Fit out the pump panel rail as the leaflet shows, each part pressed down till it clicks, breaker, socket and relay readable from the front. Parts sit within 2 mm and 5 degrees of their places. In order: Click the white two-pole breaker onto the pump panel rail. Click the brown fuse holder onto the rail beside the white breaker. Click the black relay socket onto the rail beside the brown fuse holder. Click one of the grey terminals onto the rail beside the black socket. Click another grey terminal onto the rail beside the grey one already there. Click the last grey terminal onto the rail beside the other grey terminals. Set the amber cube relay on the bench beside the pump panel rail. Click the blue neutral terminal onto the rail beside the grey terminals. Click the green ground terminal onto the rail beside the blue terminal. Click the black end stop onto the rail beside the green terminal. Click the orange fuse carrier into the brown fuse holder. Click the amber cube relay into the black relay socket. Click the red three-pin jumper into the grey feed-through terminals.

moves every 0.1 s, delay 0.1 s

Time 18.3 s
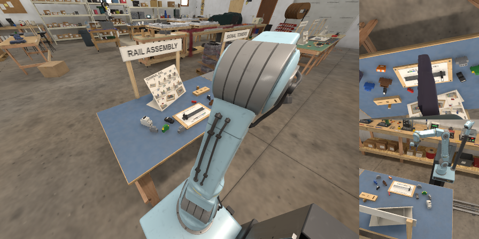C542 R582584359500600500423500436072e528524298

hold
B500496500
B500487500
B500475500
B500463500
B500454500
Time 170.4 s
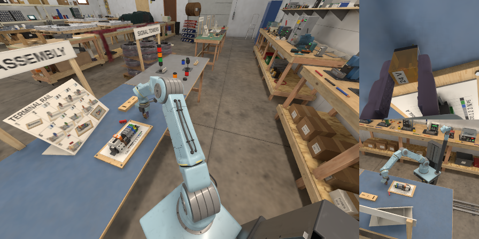C542 R440644415500600500588500452027e489561357

R491461477500498500500
R485466463500497499500
R481477452500496499500
R479488445500495500500
R478492443500495500500
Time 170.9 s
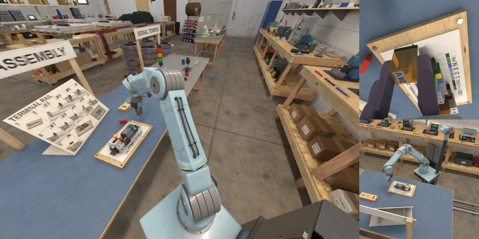C542 R433627397500600500590500457027e488547342

R477492443500496500500
R477493443499496500500
R479496445499495500500
R484508456500496500500
R489520470500498500500
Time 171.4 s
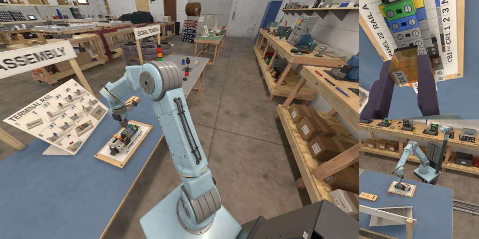C542 R421625366500600500594500466027e485539329

R494522485
R498517496
R500509500
hold
hold
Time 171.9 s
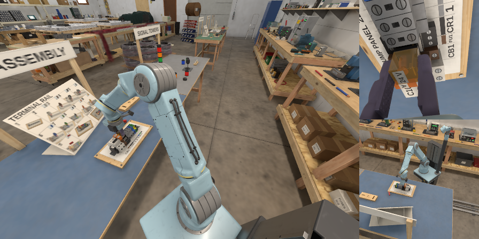C542 R419633360500600500594500467027e482541330

hold
hold
R500502500
R500504501
R500505501499500500500
R500506500
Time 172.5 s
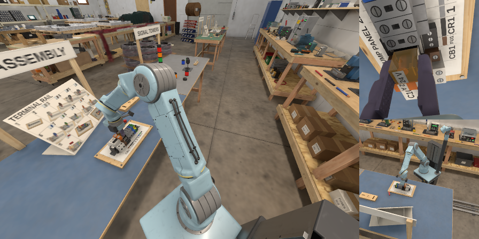C542 R419635361500600500594500467027e482541331

R500506500
R500506500
R500506500
R500508500
R500509500
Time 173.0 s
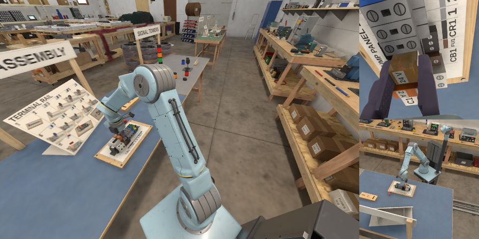C542 R419637361500600500594500467027e481542331

R500509500
hold
R500504500
R500501500
R500499500
R500498500
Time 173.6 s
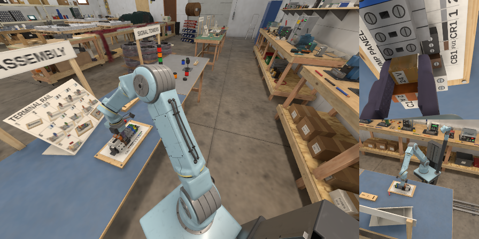C542 R419637361500600499594500467027e481542332

hold
hold
R500498500500500501515
R500498500500500501509
hold
hold
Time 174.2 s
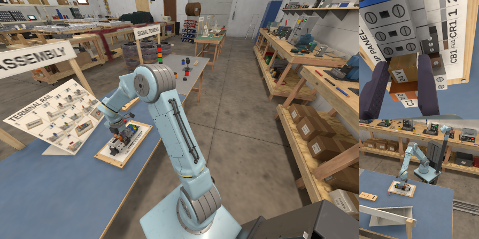C542 R419637361499600499594501467036e482542332

R500499500
R501497499
R501495499
R501491500
R500488502
R498483506500504499500
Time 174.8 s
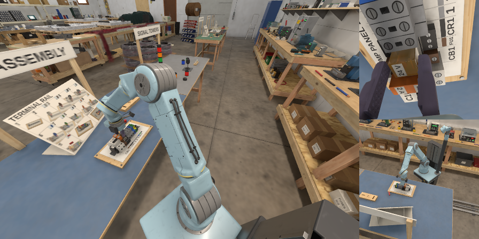C542 R419634361499600499594501467036e483541330

R495482513500509499488
R490492525500515500500
R487504535500521500500
R484510541500526499500
R483510543500528500500
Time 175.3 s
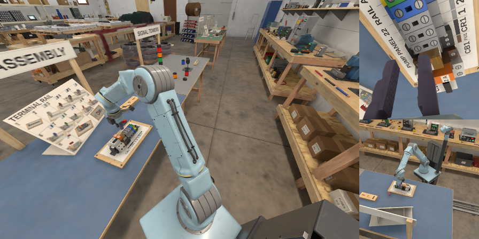C542 R415629371500600499585500447024e480544333

R482511544500528500500
R483511544500528500500
R484510541501526500500
R486511537501523499500
R489515528500518500500
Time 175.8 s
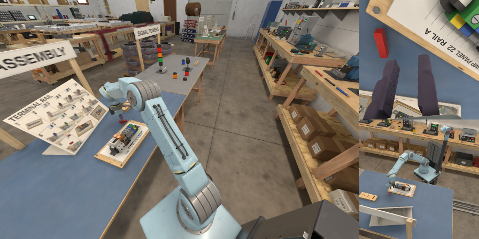C542 R406635394500600499546500411024e467561345

R492520519500512500500
R497517509501506500500
R499512503
R500506500
hold
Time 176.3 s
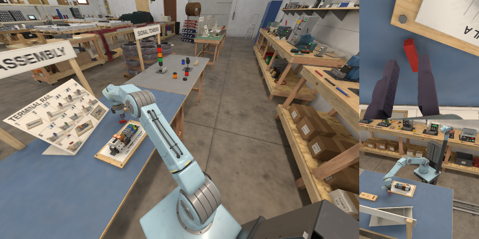C542 R402643404500600500527500404024e461573350

hold
hold
R497502500
R494506500
R492511500
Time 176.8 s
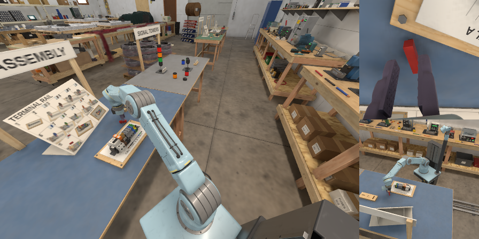C542 R401645403500600500527500404024e460574350

R492514500
R494513500
R497510501
hold
hold
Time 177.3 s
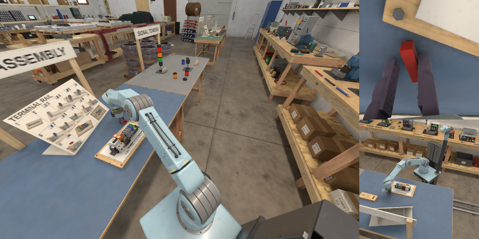C542 R398650404500600500527500404024e457579351

R500500500500500500476
hold
hold
hold
hold
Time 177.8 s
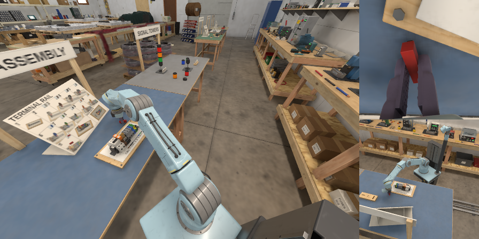C542 R398650404500600500527500404011e457579351

hold
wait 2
R500495500
R501488500
R502478497500497500500
R505472493500494500500
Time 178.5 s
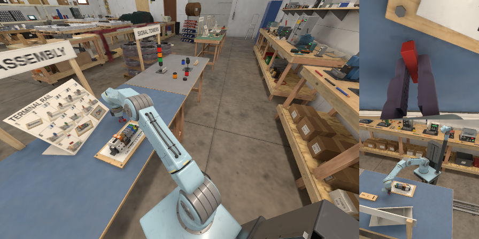C542 R399647403500600500528500404011e458578350

R511473483500486500500
R516479474499479500500
R520481469500475500500
R522481467500473500500
R522481466500472500500
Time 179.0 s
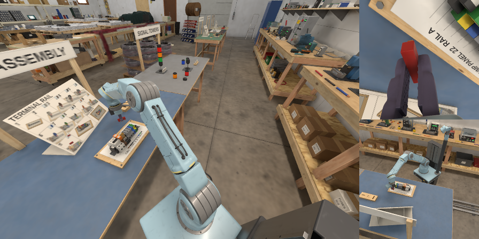C542 R408633389500600500564500423011e470557342

R521482466500472500500
R521484468500474500500
R519487472499476500500
R515495476499480500500
R511504482500486500500
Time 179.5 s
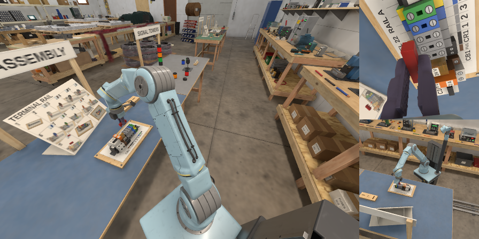C542 R419626373500600500592501461011e482543333

R506510491500493500500
R502511497500497500500
R500508500
hold
R500500500
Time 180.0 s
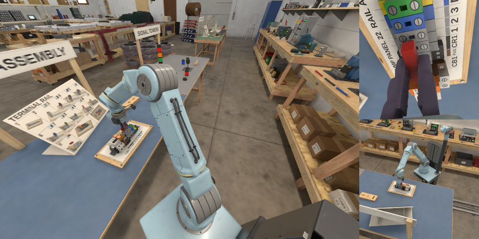C542 R420630371500600500595500467011e483542333

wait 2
R500502500
R500504499
R500506499499500499500
R500506500
R500506500500500500500
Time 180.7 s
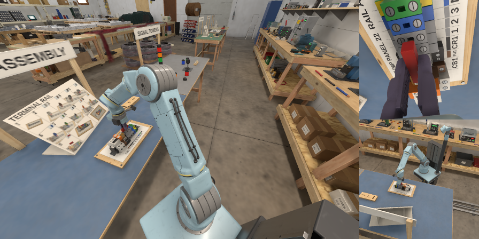C542 R420632370500600500595499467011e483543334

R500505500
R500506500
R500506500
R500506500
R500505500
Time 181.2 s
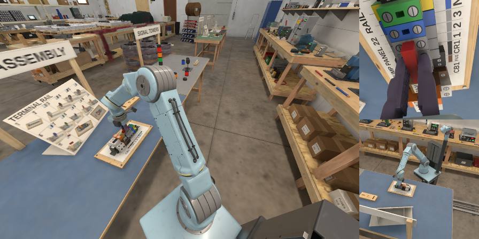C542 R420635370500600500595500467011e482544335

R500506500
hold
R500505500
R500503500
R500501500
R500499500
R500498500
hold
hold
R500500500
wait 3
R500500500500500500514
R500500500500500500509
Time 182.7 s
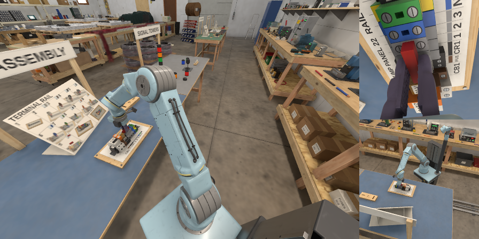C542 R420635370500600500595500467011e482544335

hold
hold
R500499500
R501496500
R501492499
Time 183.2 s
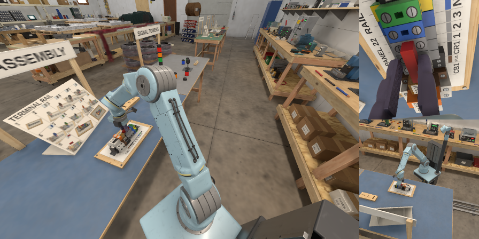C542 R421634370500600500595500467020e482544334

R501488499
R501482501
R502471503
R506461508500500500540
R513455519500500500540
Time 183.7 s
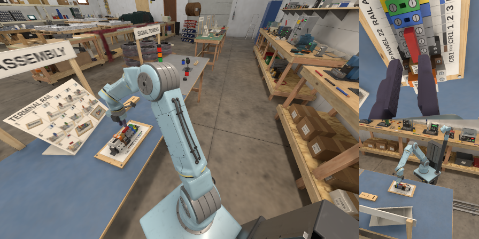C542 R421623371500600500595500467020e485541332

R519455528500500500540
R519462528500500499540
R516470522500500499528
R511481515
R506489508
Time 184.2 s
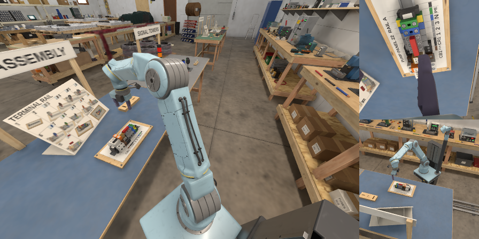C542 R431602384500600501595500467072e491538331

R502496504
hold
hold
hold
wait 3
R500501499
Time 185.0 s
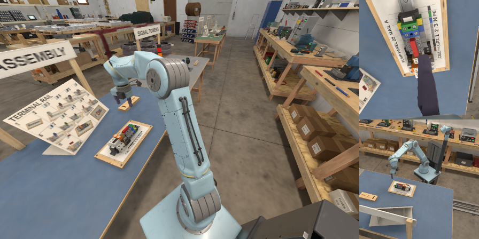C542 R431601385501600500594500467072e491538331

hold
hold
hold
hold
hold
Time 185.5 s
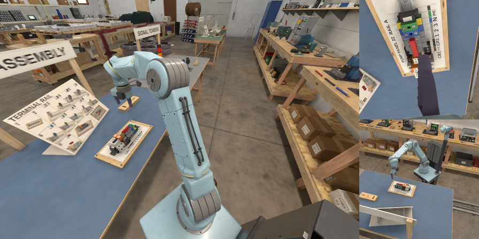C542 R431601385501600500594500467072e491538331

hold
hold
hold
hold
hold
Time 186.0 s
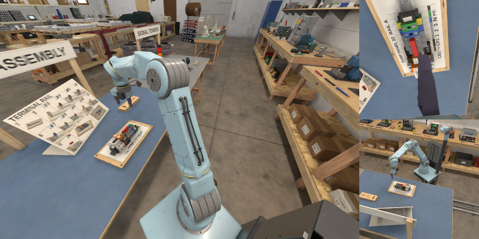C542 R431601385501600500594500467072e491538331

done
